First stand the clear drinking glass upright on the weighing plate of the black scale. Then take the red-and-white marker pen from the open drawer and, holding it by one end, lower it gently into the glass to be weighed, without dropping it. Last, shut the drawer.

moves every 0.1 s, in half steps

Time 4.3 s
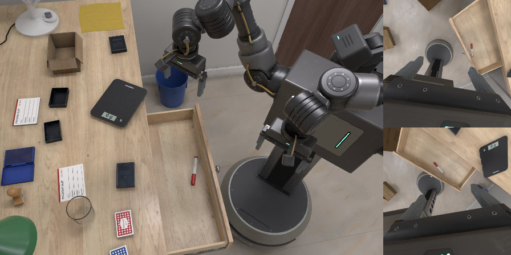C557 R504685410500600500417500556110e531623467 L570688350500600500417500556110e642619353

hold
R487518498490498501500e484518529
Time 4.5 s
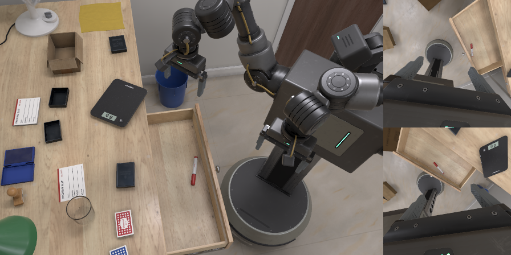C557 R504685409500600500417500556110e531623467 L570688350500600500417500556110e642619353

R465546495473494503500e458552569
R444570491459490503500e428592598
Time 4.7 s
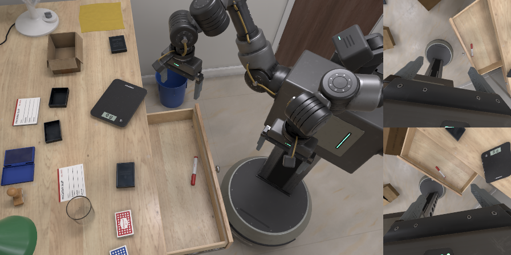C557 R501689409499600493416503554110e528627473 L570688350500600500417500556110e642619352

R431582490451488504500
R427588483451490504500
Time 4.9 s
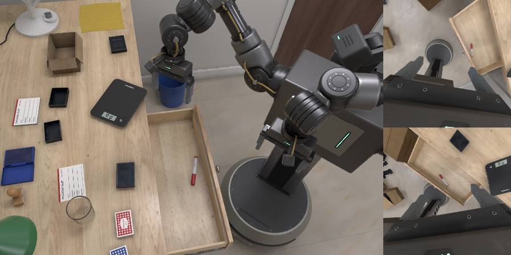C557 R493699408499596473414512549110e519638483 L569688351500600500417500556110e642619352

R427590478453492505500
R429586471458494508500
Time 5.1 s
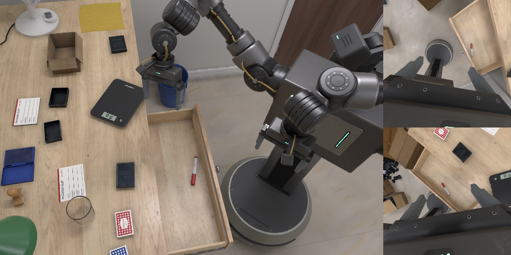C557 R486707406498591459412518544110e511653491 L569688351500600500417500556110e642619352

R428584469462496507500
R427582466467498507500
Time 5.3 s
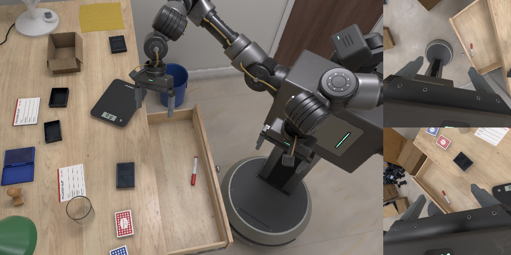C557 R479715403497585448411522540110e504668495 L570688350500600500417500556110e642619352

R424582463469500508500e452642508
R424578456473502509500
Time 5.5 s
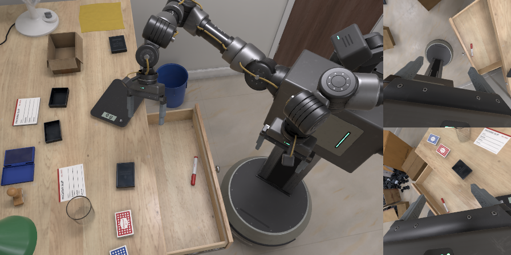C557 R473721400496581441411524539110e499682496 L569688350500600500417500556110e642619352

R425574447477502508500
R427570440482504508500e469572470
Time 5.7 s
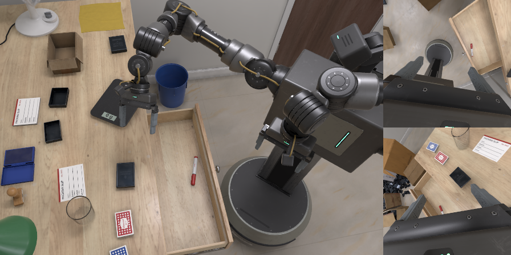C557 R466729395494576435410525537110e496690495 L569688351500600500417500556110e642619352

R427564434486506509500
R426556426489508510500
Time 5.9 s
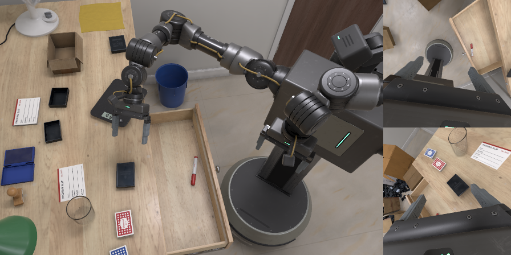C557 R457736387490571431410524537110e492698490 L570688350500600500417500556110e642619352

R426548419493510511500
R430540412497512510500 L500500500
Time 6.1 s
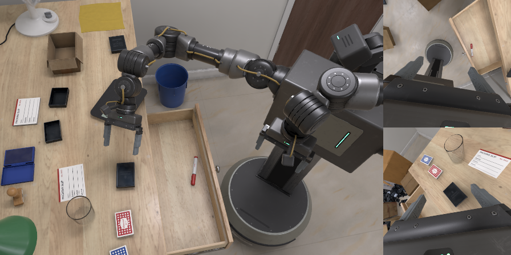C557 R450741379486569429411522539110e488709482 L569688351500600500417500556110e642619353

R434530404499512511500
R437522401505512513500
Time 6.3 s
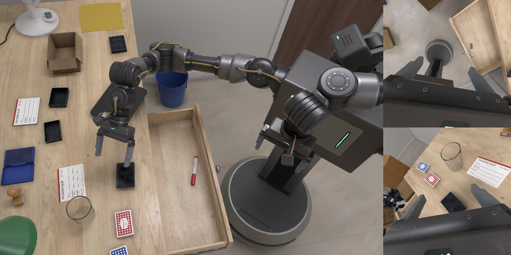C557 R445743372483569429412521542110e484717470 L569688351500600500417500556110e642619353

R439514400509514514500e474522374
R439506402513514514500e479498376
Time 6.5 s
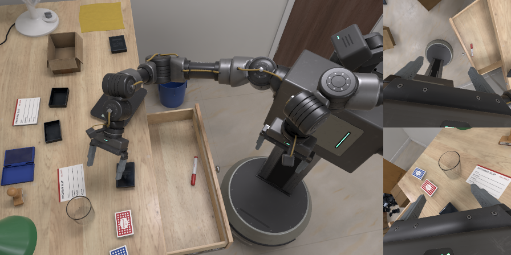C557 R438745360476570433413515547110e482720458 L569688350500600500417500556110e642619353

R441500406516514516500e485484374
R446498417518514515500e493484380
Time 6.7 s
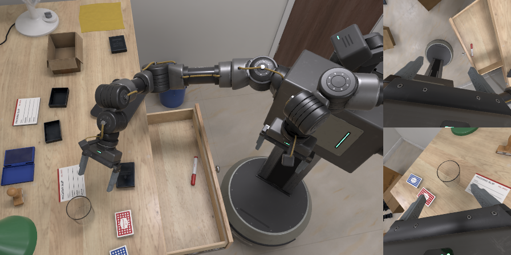C557 R432745351470572438414508551110e480719446 L569688350500600500417500556110e642619353

R455496431517514513500e499478397
R470496455511510509500e501480428
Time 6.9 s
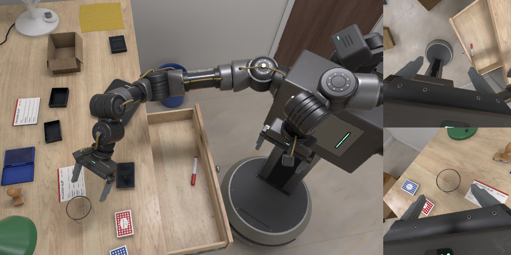C557 R428745345464574443416502555110e480717435 L569688350500600500417500556110e642619353

R485496480
hold
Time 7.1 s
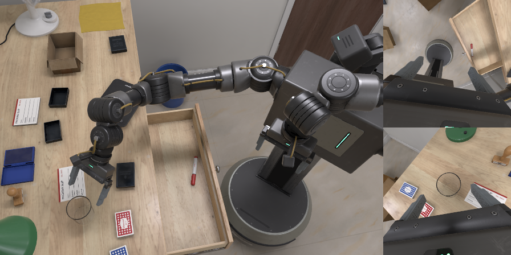C557 R427745343463574444417500556110e480716431 L570688350500600500417500556110e642619353

hold
hold
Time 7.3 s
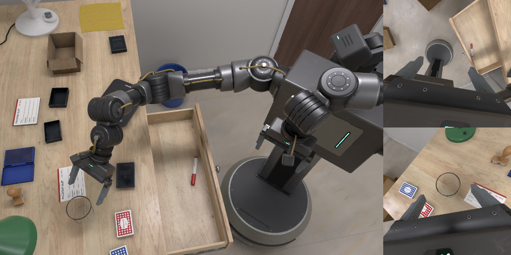C557 R427745344463574444417500556110e480716431 L569688351500600500417500556110e642619353

R490522489
R479546475
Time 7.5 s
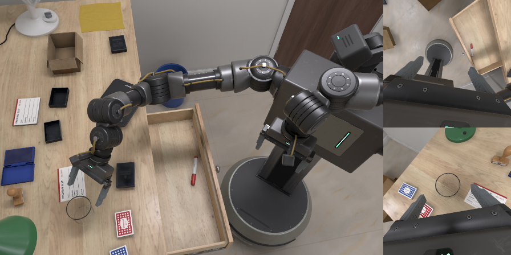C557 R427746343463574444417500556110e480716431 L570688350500600500417500556110e642619353

R474566467
R471570465
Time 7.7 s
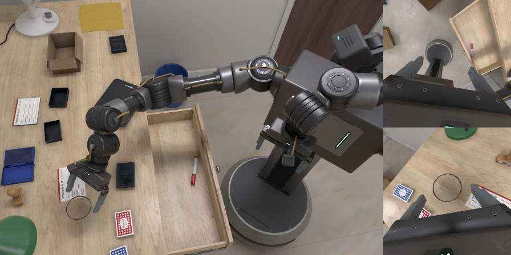C557 R423754339463574444417501556110e481718427 L569688350500600500417500556110e642619353

R474568467
R477558470
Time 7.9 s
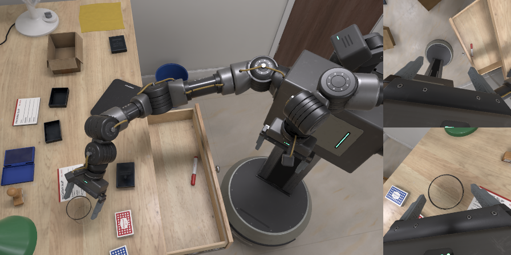C557 R421760335463574444417501556110e482720424 L569688350500600500417500556110e642619353

R483548474
R487538479
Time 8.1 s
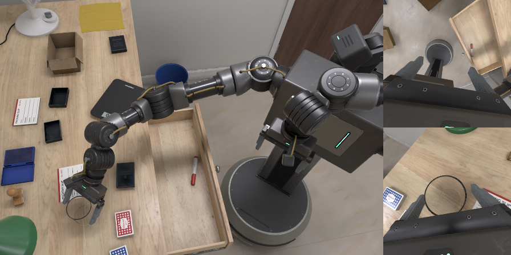C557 R419765333463574444417501556110e483721420 L570688350500600500417500556110e642619353

R492524488
hold
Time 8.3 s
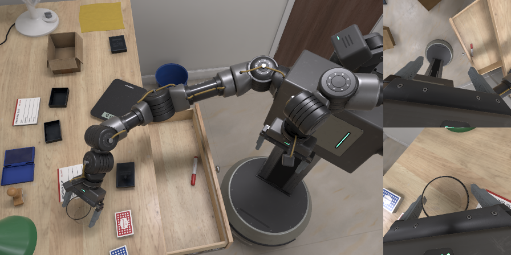C557 R418767332463574444417500556110e483722418 L569688350500600500417500556110e642619353

hold
hold
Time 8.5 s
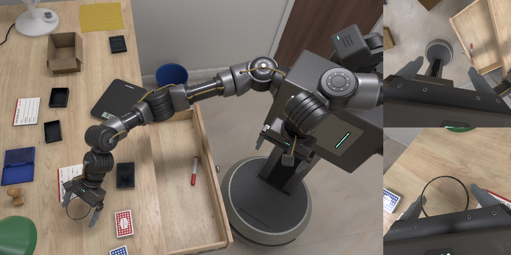C557 R418767332463574444417500556110e483722418 L569688350500600500417500556110e642619353

hold
hold
R500500500500500500462
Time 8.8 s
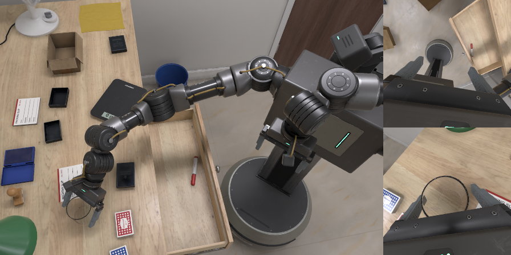C557 R418767332463574444417500556110e483722418 L569688350500600500417500556110e642619353

hold
hold
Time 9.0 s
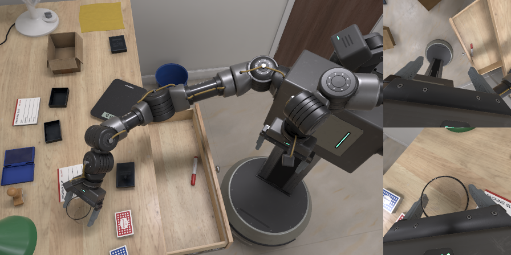C557 R418767332463574444417500556100e483722418 L569688350500600500417500556110e642619353

hold
hold
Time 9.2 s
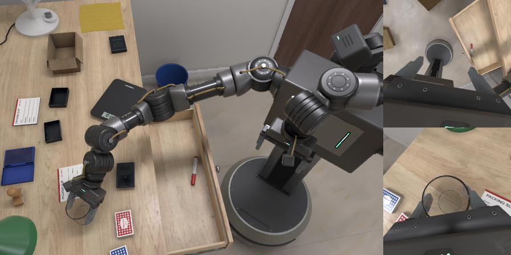C557 R418767332463574444417500556078e483722418 L570688350500600500417500556110e642619353

hold
R501488510
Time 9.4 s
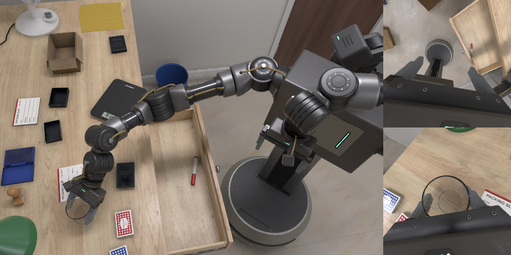C557 R418767332463574444417500556078e483722418 L569688350500600500417500556110e642619353

R505468526500500500494
R507452552
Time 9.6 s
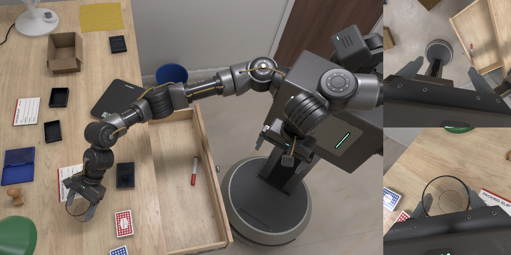C557 R419764335463574444417500556078e483722420 L569688350500600500417500556110e642619353

R515448581
R517456606
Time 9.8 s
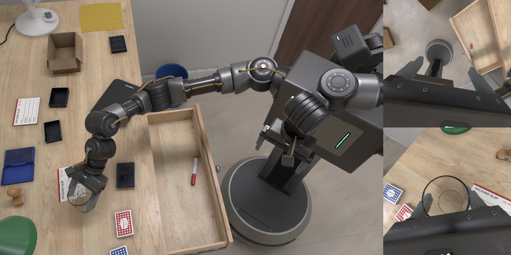C557 R420759344462574444417500556078e481722428 L569688350500600500417500556110e642619353

R519464618
R518474621
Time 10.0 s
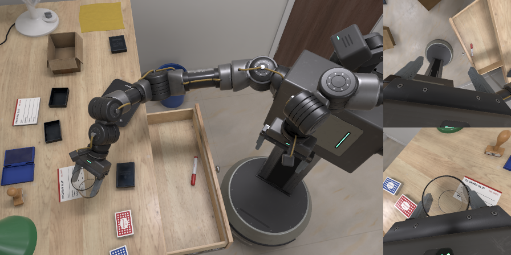C557 R422756355462574444417500556078e480722440 L569688350500600500417500556110e642619353

R520480620
R520484620
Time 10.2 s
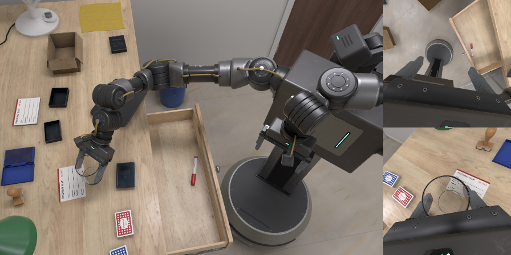C557 R423755367462574444417500556078e481721451 L569688350500600500417500556110e642619353

R520486622e520468626
R519488624e526452626
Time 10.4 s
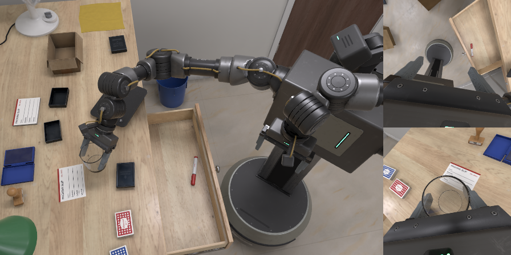C557 R425754378462574444417500556078e482719463 L569688350500600500417500556110e642619353

R519490624e535434628
R519492624
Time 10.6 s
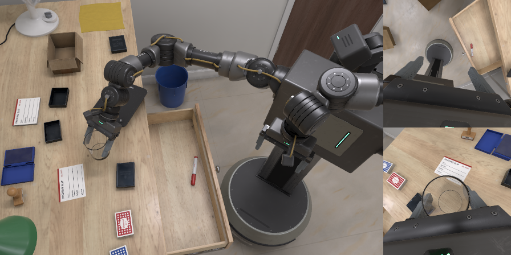C557 R427753391462574444417500556078e485713476 L569688350500600500417500556110e642619352

R520492622
R520492622
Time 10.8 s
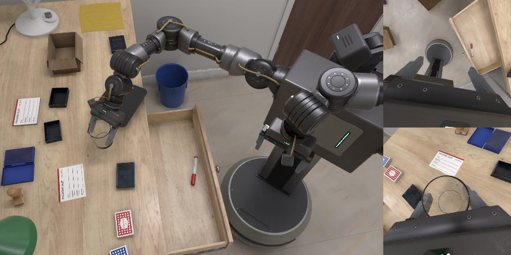C557 R428753402462574444417500556078e490703488 L569688350500600500417500556110e642619352

R522494621
R522498621
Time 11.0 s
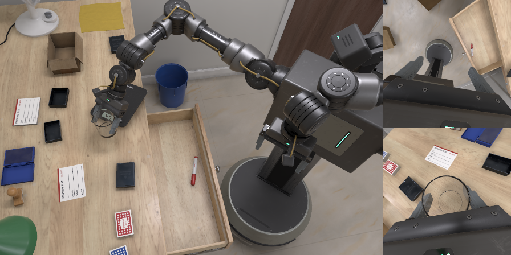C557 R430752414463574444417500556078e497691496 L569688350500600500417500556110e642619352

R521500624e564428557
R519502624e562446551
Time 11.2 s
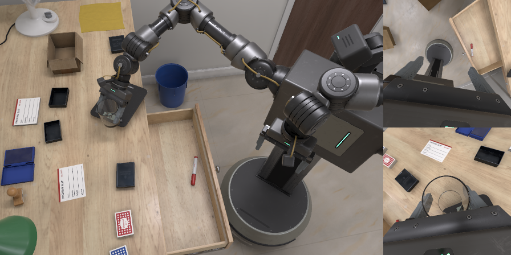C557 R432753426463574444417500556078e503682502 L569688350500600500417500556110e642619352

R518504621
R517508619
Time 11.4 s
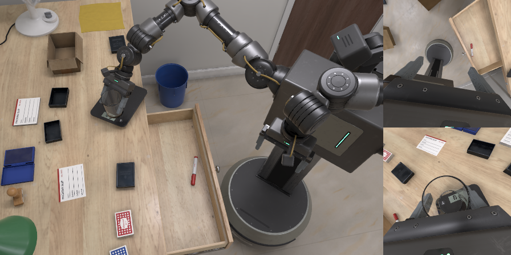C557 R434753438463574444417500556078e509678506 L569688351500600500417500556110e642619352

R518512616
R517516600
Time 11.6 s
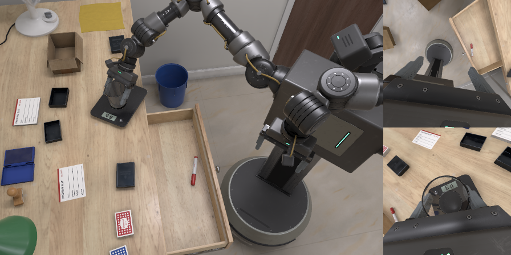C557 R435754446463574444417500556078e514676510 L569688350500600500417500556110e642619352

R513520580
R508518554
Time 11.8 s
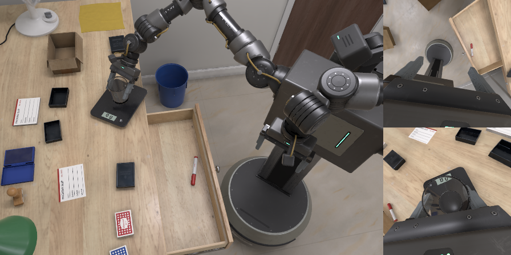C557 R436756455463574444417500556078e517675512 L570688351500600500417500556110e642619352

R505510526
R503502508
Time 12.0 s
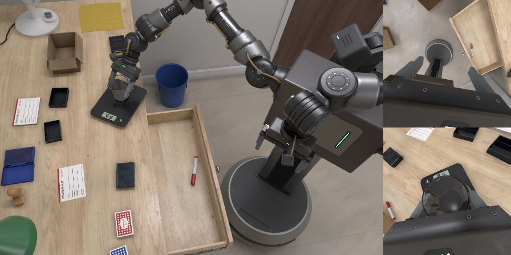C557 R437758458463574444417500556078e518676513 L569688351500600500417500556110e642619352

hold
hold
